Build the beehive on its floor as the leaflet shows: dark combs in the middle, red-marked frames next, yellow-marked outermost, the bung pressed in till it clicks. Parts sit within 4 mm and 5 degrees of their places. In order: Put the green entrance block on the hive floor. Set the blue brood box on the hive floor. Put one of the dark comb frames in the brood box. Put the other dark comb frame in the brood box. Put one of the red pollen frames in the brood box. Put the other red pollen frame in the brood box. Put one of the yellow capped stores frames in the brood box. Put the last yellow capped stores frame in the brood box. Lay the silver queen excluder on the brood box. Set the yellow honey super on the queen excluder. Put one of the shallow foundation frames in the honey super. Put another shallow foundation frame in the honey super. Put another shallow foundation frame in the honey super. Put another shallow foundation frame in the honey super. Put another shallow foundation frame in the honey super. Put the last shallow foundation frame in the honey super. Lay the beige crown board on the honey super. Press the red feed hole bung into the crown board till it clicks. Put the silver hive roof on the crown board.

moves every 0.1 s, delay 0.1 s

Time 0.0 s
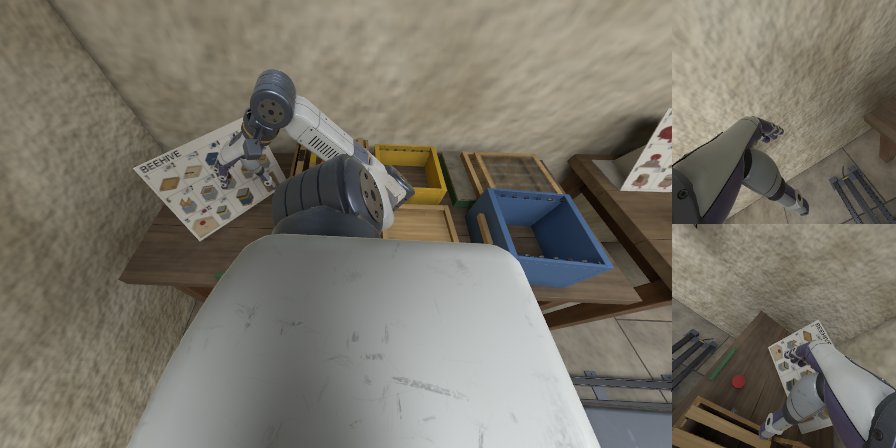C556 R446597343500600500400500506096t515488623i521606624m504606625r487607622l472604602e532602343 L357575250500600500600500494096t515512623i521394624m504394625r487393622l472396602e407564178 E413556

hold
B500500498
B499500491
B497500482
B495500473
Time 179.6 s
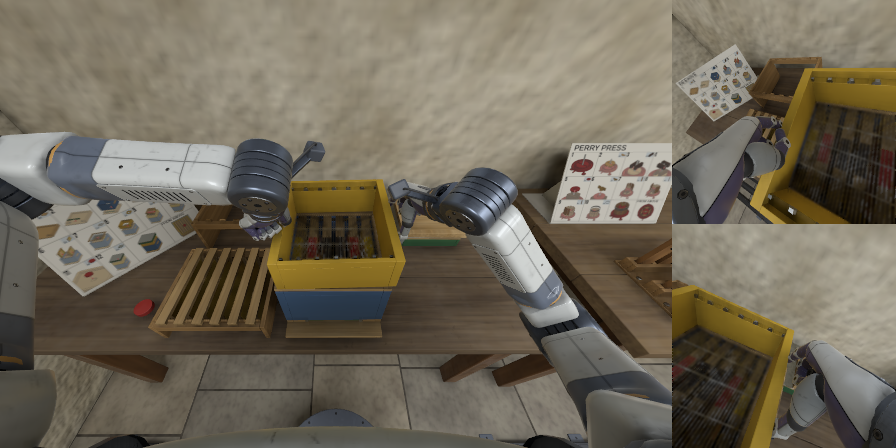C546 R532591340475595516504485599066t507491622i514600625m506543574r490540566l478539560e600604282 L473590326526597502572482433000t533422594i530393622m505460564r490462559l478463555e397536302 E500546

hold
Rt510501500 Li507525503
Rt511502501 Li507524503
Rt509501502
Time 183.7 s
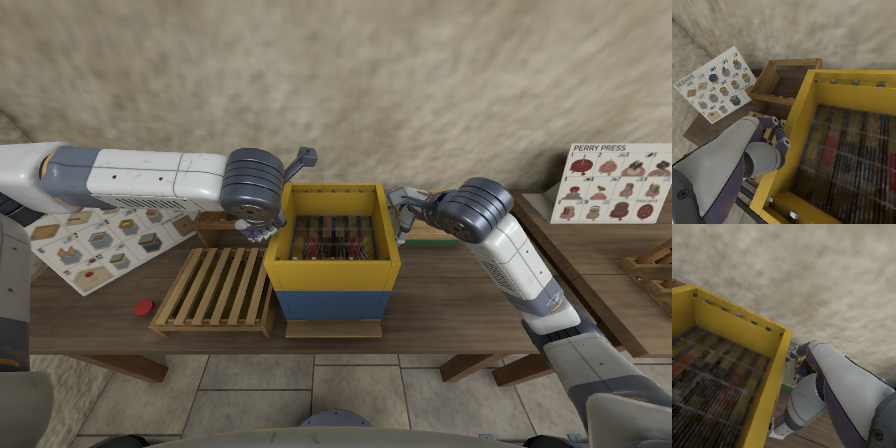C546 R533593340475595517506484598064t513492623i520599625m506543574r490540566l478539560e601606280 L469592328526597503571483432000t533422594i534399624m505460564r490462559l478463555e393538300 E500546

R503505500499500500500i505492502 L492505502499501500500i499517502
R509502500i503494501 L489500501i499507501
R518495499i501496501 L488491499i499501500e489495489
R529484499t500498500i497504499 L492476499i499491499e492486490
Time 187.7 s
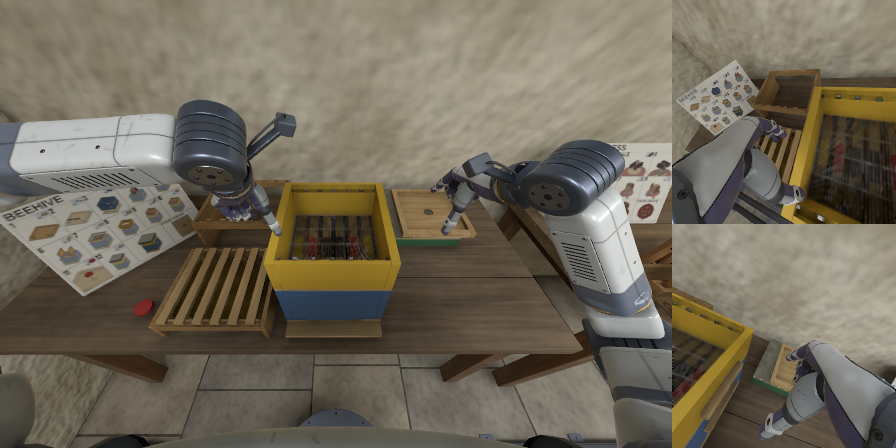C546 R556580339475595516506485599071t515488623i515603624m506543574r490540566l478539560e616597273 L463579328526597501563484424076t515496625i524406626m506405625r490460566l478461560e385533292 E500546

L495500502502520501500t500485500i500511500m500512500
L495499502503519501500t500487500i500511500m500512500
L495499501503519501500t500490500i500512500m500512500
L495500501503519501500t500498500i500512500m500512500e485505483
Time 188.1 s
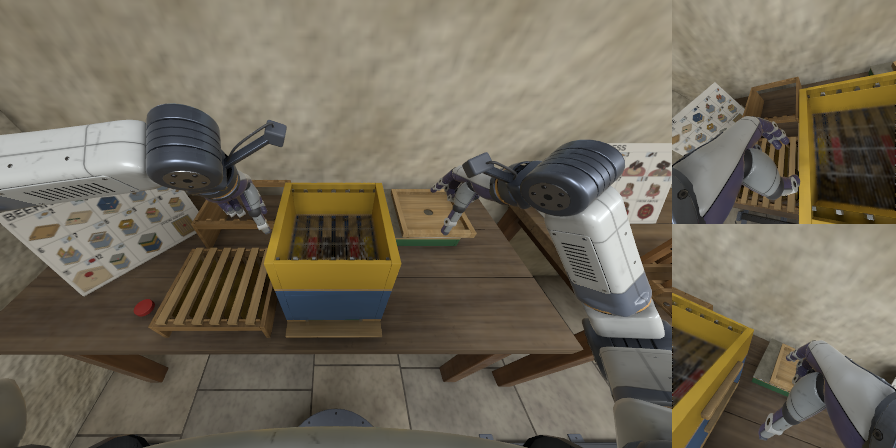C546 R556580339475595516506485599071t515488623i515603624m506543574r490540566l478539560e616597273 L461579329524597497544487411049t515483625i524419626m506418625r490460566l478461560e379536287 E500546

L495500501503519501500t500497500i500506500m500505500
L496500501503519501500t500500499i500501500m500502500
L496500501502520501500t501491498i499504499m500503499r500500499l501500499
L496500501502520501500t500498500i500502500m500503500r500499500l501500500
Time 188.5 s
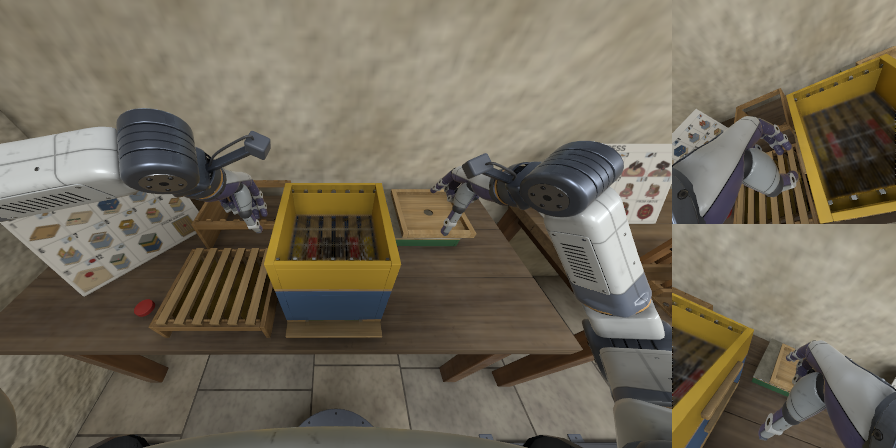C546 R556581339475595516506485599071t515488623i515603624m506543574r490540566l478539560e616597273 L459580329521598495514492401031t515476624i524430626m506429625r490460566l478461560e374539280 E500546

L496500501503519501500t500492499i500505499m500504499r500500499l501500499
L496500501503519501500t500503501i501500500m500499500r500500501l500500501
L496499501502519501500i500499500m500499500
L496500501502519501500t500504501
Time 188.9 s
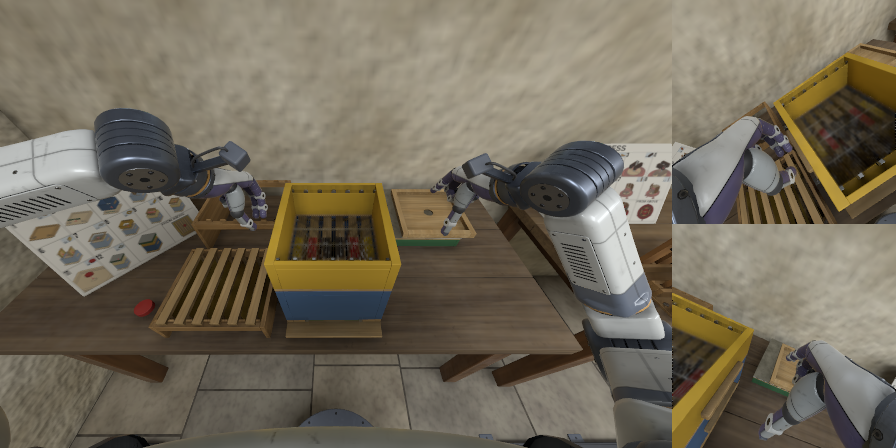C546 R556581339475595516506485599071t515488623i515603624m506543574r490540566l478539560e616597273 L457580329517598493486495401022t515470624i524434625m506433625r490460566l479461559e370542275 E500546

L496500501503520501500
L496500501503520501500
L496500501502519501500
L496500501502519501500
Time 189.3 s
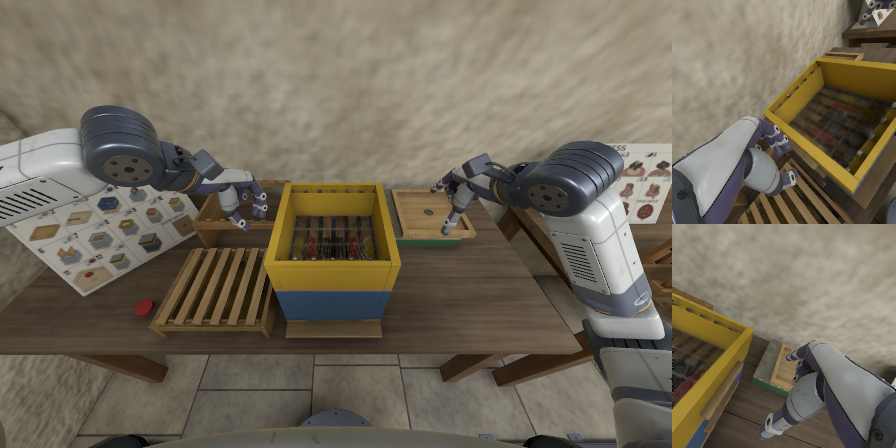C546 R556581339475595516506485599071t515488623i515603624m506543574r490540566l478539560e616597273 L456579330513599492459498409027t515474625i524432625m506432625r490460567l479461560e367545271 E500546

L496499501503519501500e498500495
L496500501503520501500
L496500501503520501500
L496500501502519501500
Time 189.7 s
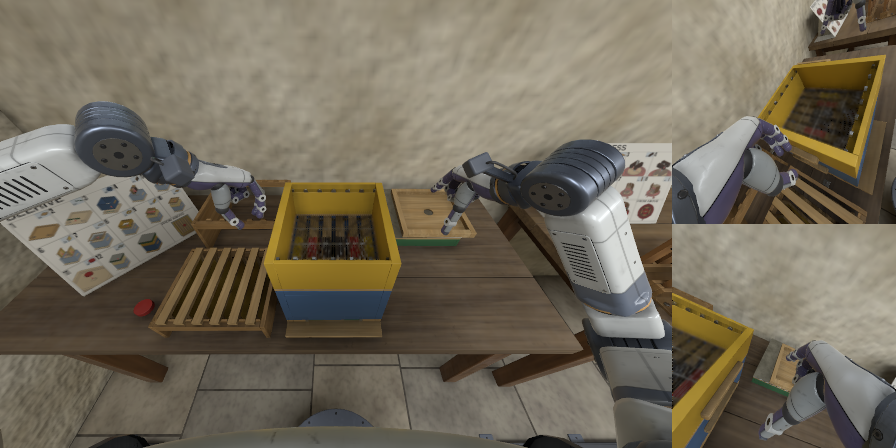C546 R556580339475595516506485599071t515488623i515603624m506543574r490540566l478539560e616596273 L454579330509599493436501423027t515474625i524432625m506432625r490460567l479461560e366545269 E500546

L496500501502519501500
L496500500502520501500
L496500500503519502500
L496500501503519501500
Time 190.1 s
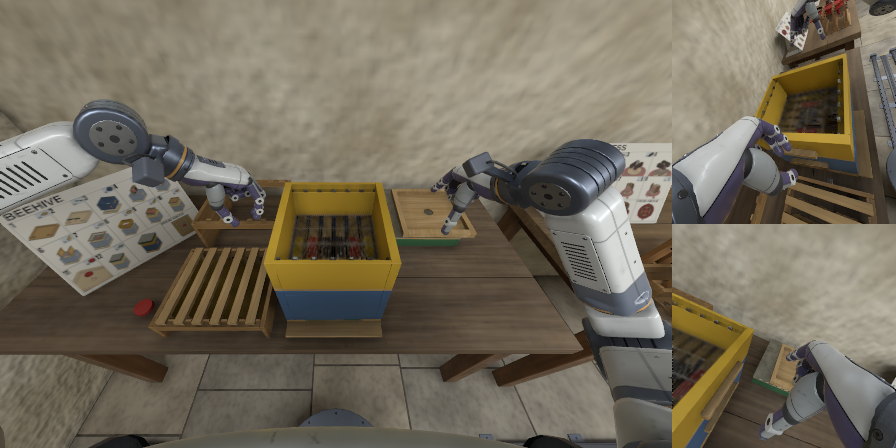C546 R556580339475595516506485599071t515488623i515603624m506543574r490540566l478539560e616596273 L452579330506600494417501444027t515474625i524432625m506432625r490460567l479461560e367546270 E500546

L496500501502519501500
L495500501502520501500
L495500501503520502500
L495501501502519502500e504500508
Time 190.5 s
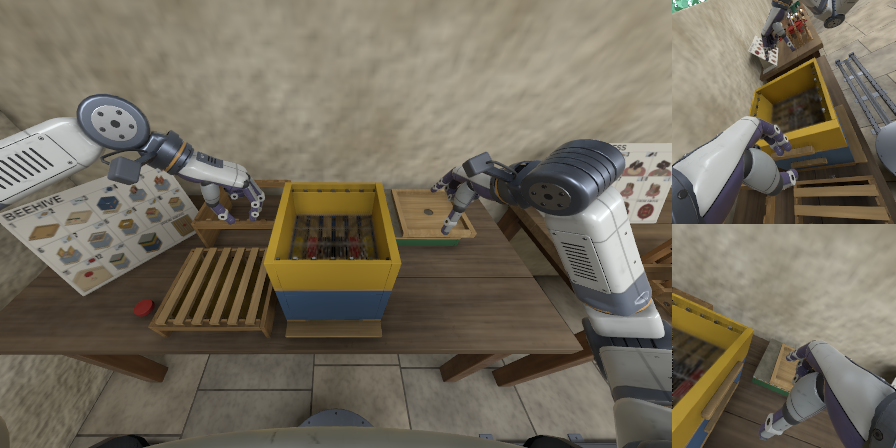C546 R556580339475595516506485599071t515488623i515603624m506543574r490540566l478539560e616596273 L450579331503600496405502469027t515474625i524432625m506432625r490460567l479461560e368548272 E500546

L495504501502517501500e504500507
L495514500502515501500e502503504
L495526500501511501500e500509501
L495540501500506501500e499511499
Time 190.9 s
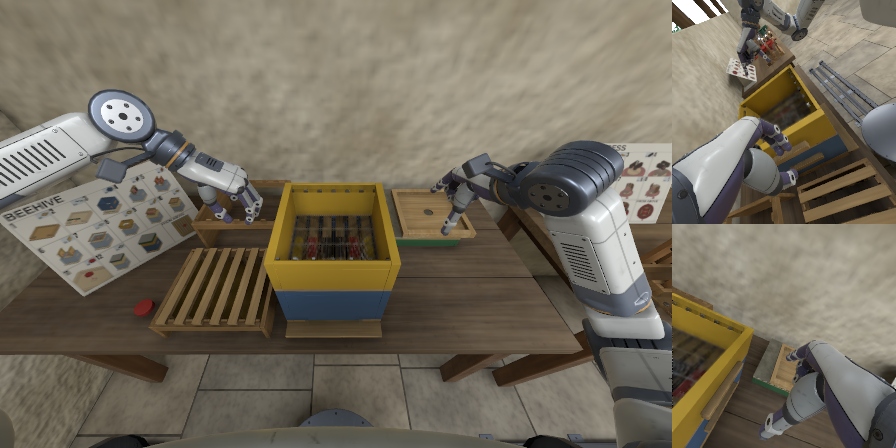C546 R556581339475595516506485599071t515488623i515603624m506543574r490540566l478539560e616597273 L448580331501600499400501492027t515474625i524432625m506432625r490460567l479461560e369549275 E500546

L495551502500502500500
L496556501
L496557500
L496557500
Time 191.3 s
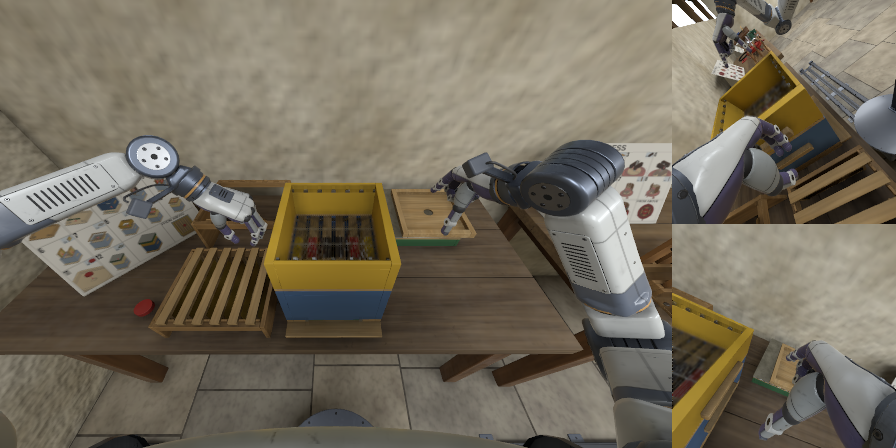C546 R556580339475595516506485599071t515488623i515603624m506543574r490540566l478539560e616597273 L446601332500600499400500500027t515474625i524432625m506432625r490460567l479461560e369555274 E500546

L496557501e502516501
L497556501e503515502
L497556501e504517503
L498552499e505519503
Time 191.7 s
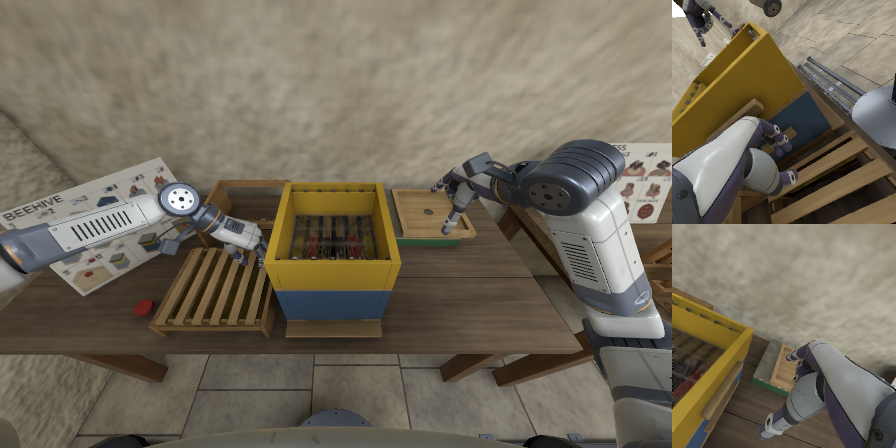C546 R556580339475595516506485599071t515488623i515603624m506543574r490540566l478539560e616596273 L445624332500600499400500500027t515474625i524432625m506432625r490460567l479461560e369562274 E500546

L498545500e505517503
L499532500e505512504
L500521500
L500509500
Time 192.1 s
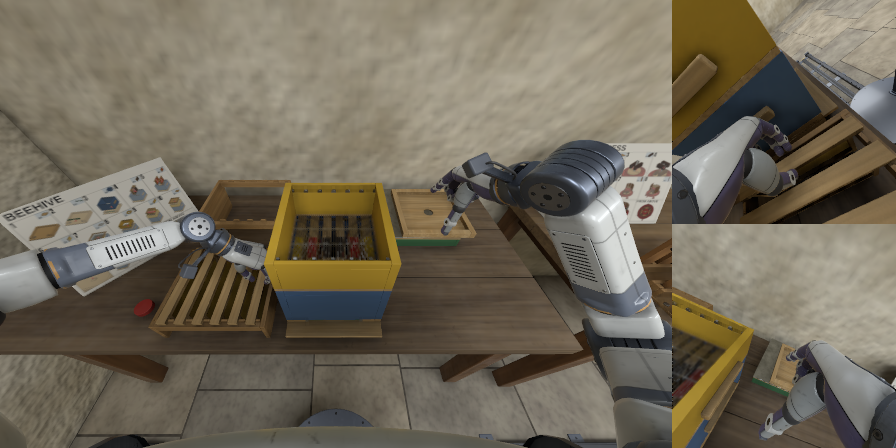C546 R556580339475595516506485599071t515488623i515603624m506543574r490540566l478539560e616597273 L444643332500600499400500500027t515474625i524432625m506432625r490460567l479461560e372569276 E500546

L500503500
hold
hold
Lt500494499i500504500m500504500
L500499500t500494499
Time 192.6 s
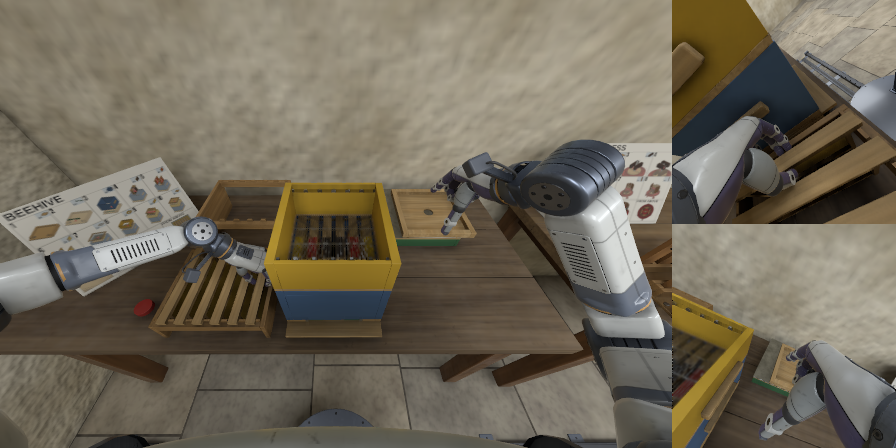C546 R556580339475595516506485599071t515488623i515603624m506543574r490540566l478539560e616597273 L444646332500600500400500500027t515474625i524433625m506432625r490460567l479461560e372570276 E500546

Lt500494500i500504500m500504500
Lt500501500i500501500m500499500
Lt500494498i499503499m500502499r500500499l500500499
L500498500500501500500t501487496i499506498m500506498r500500497l500500497
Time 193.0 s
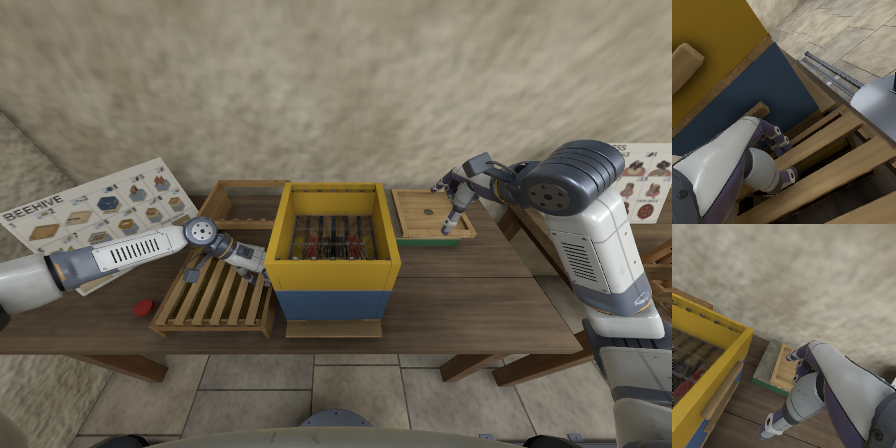C546 R556580339475595516506485599071t515488623i515603624m506543574r490540566l478539560e616597273 L444646332500600500400500500022t515472625i524435626m506434625r490460567l479461560e372570276 E500546

L500489500t501483494i499508497m500508497l501500497
L500478500t501484495r500500497
L500463500i499508498r500500497l501499497
L501452500r500500497
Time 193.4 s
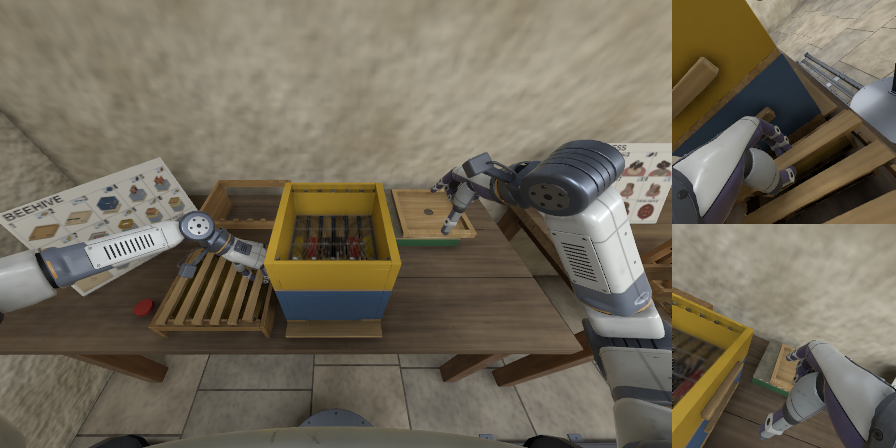C546 R556580339475595516506485599071t515488623i515603624m506543574r490540566l478539560e616597273 L444640332500600500400500500019t515470624i524436625m507435625r490460563l479461557e371568275 E500546

L501445500r500500497l500500498e493479494
L500446500t502485496r500500497l500500498e494479495
L501444501e497479499
L502444501r500499497l500499498
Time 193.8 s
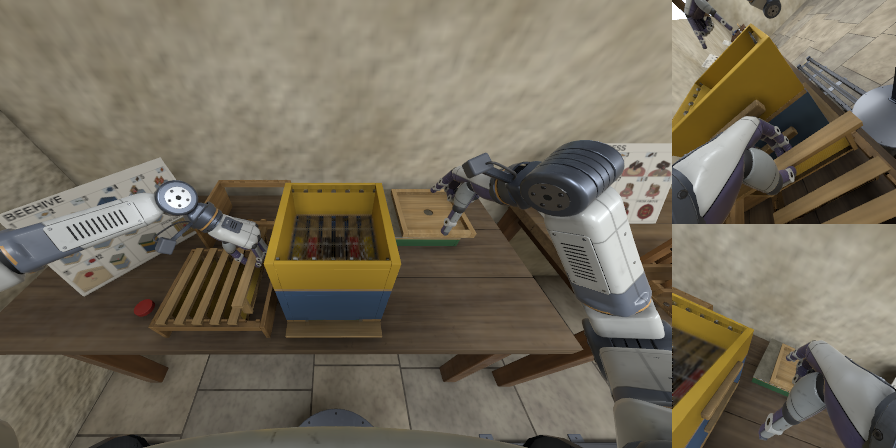C546 R556580339475595516506485599071t515488623i515603624m506543574r490540566l478539560e616597273 L444617332500600500400500500019t515470624i524436625m507435625r490460559l479460554e369560273 E500546

L503445501
L504445501
L505444501500500500500r499499499l500499499
L504445501
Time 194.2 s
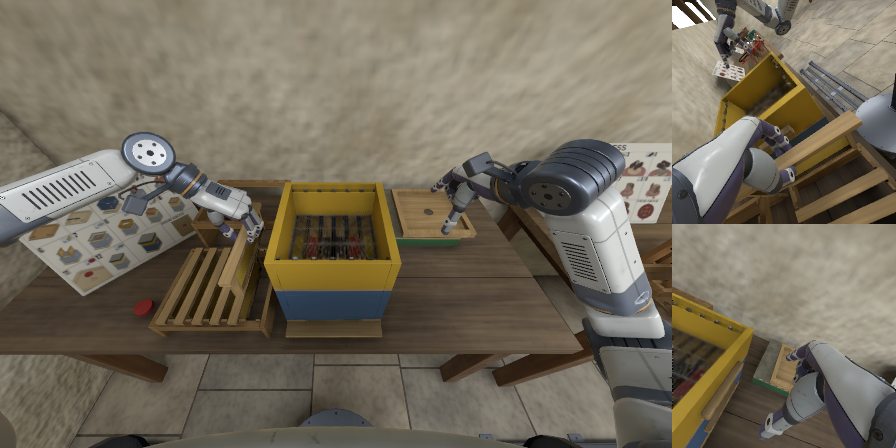C546 R556580339475595516506485599071t515488623i515603624m506543574r490540566l478539560e616596273 L445594332500600500400500500019t515470624i524436625m507435625r490459557l478459552e369554274 E500546

L505445501e506481509
L507446502r500498499e508478511
L517452506
L529461509
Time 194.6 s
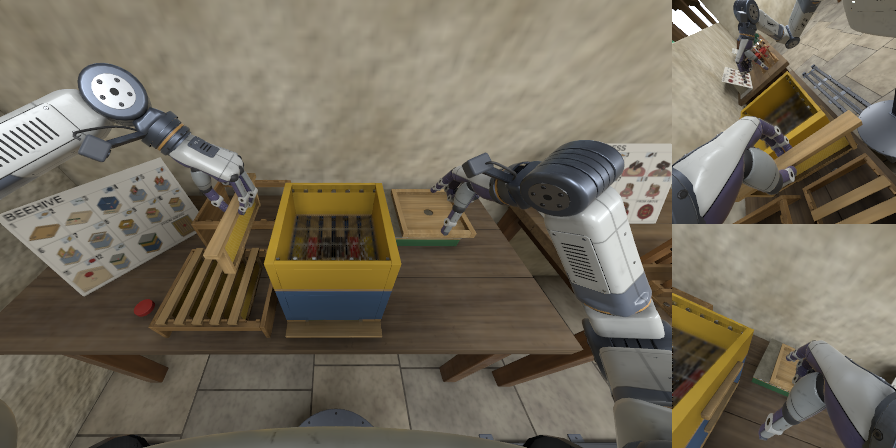C546 R556580339475595516506485599071t515488623i515603624m506543574r490540566l478539560e616597273 L448571333500600500400500500019t515470624i524436625m507435625r490458556l478458551e371546278 E500546

L541476513
L549490515
L550497515e531490531
L545500513e529491526
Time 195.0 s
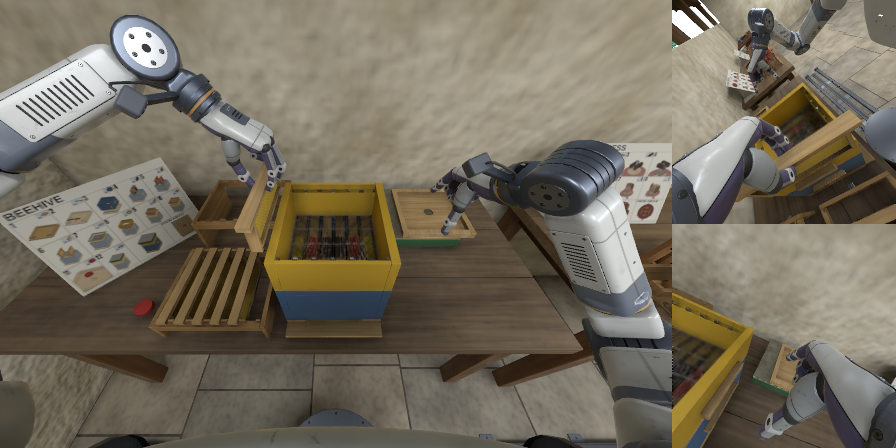C546 R556580339475595516506485599071t515488623i515603624m506543574r490540566l478539560e616597273 L465563338500600500400500501019t515470624i524436625m507435625r490457556l478458551e381540290 E500546

L531504509e520495517
L517507504
L506505502
hold
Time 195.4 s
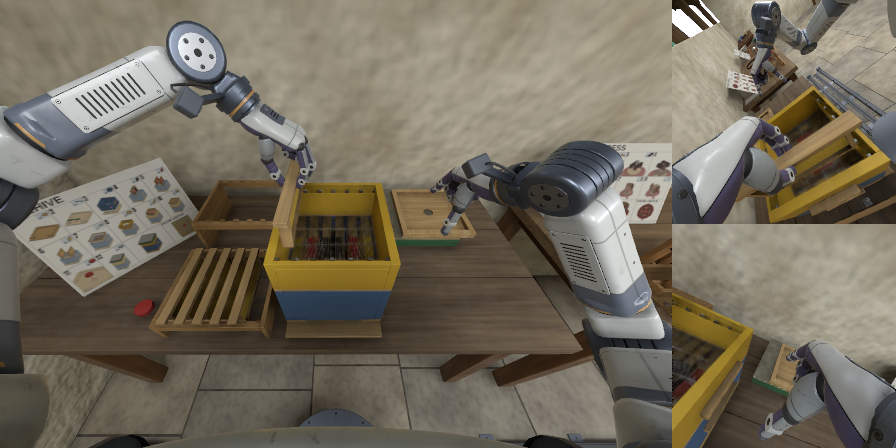C546 R556581339475595516506485599071t515488623i515603624m506543574r490540566l478539560e615597273 L477565342500600500400500500019t515470624i524436625m507435625r490457556l478458551e390538298 E500546

L500501500
hold
hold
L500506499501500499500
